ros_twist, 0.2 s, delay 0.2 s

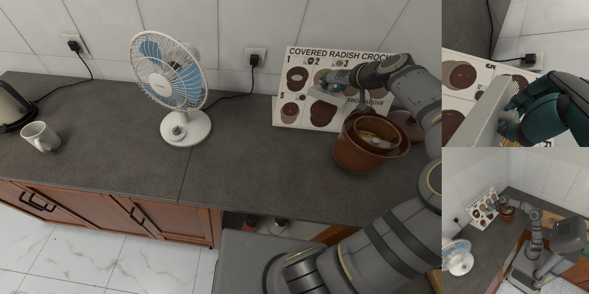R 609 -103 221, 53 -23 -82, 48 88 6, 14, tips 13 27 104, 18 52 105, 3 54 105. Base. Camera 13 169 643, 59 9 -80, 15 -99 0

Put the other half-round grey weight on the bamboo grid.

twist: {linear: {x: -0.110, y: -0.209, z: 0.012}, angular: {x: 0.05, y: -0.01, z: 0.50}}
gripper: {position: 0.000}
thumb: {thumb_x: 0.000, thumb_y: 0.000, thumb_z: 0.000}
index: {index_x: 0.000, index_y: 0.000, index_z: 0.000}
middle: {middle_x: 0.000, middle_y: 0.000, middle_z: 0.000}
cmd_vel: {linear: {x: 0.000, y: 0.000}, angular: {z: 0.00}}
